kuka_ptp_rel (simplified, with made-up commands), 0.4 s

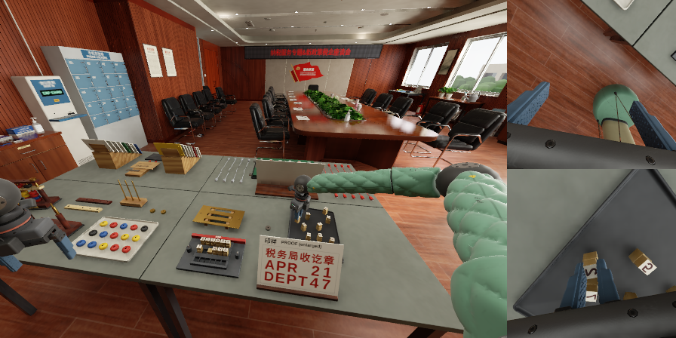R joints 87 61 -111 97 -95 66 12, 758 -457 57, 0 0 -100, 43 -90 0, 15. L joints 104 79 -104 125 -88 87 -134, 594 431 293, 0 0 -100, 0 -100 0, 110. Torso joints 750. Camera 150 -25 736, 84 -25 -48, -28 -96 0

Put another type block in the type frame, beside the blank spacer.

R: PTP_REL {A1 4.40, A2 -0.12, A3 0.14, A4 4.22, A5 1.27, A6 3.70, A7 1.04}
R: GRIP(0.0)
L: PTP_REL {A1 0.14, A2 -0.05, A3 0.10, A4 -0.08, A5 0.19, A6 0.19, A7 -0.04}
SET_torso({t1 -2.4})
